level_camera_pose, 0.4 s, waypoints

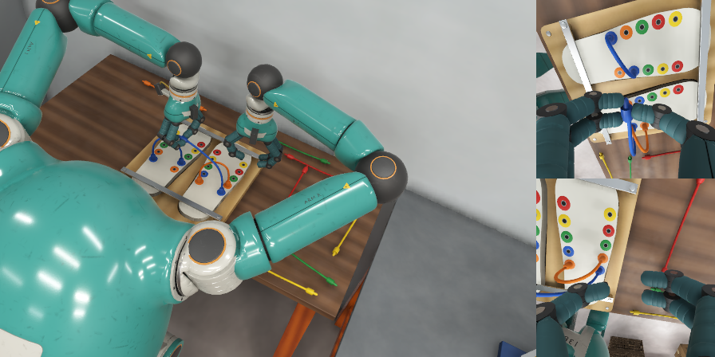R 87 833 746, 0 100 -1, 98 -1 -18, 32, tips 0 -25 130, 12 23 130, -12 24 130. L -80 837 792, 0 100 -1, 66 1 75, 6, tips 0 14 129, 12 -9 130, -12 -9 130. Base. Camera 1752, 12 76 64, 99 -15 0
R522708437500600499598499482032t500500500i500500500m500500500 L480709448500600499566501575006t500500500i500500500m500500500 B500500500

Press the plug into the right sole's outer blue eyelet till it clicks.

R524708436501600498598499481032 L492721454507598482594499533000t500495497i500504498m500506497
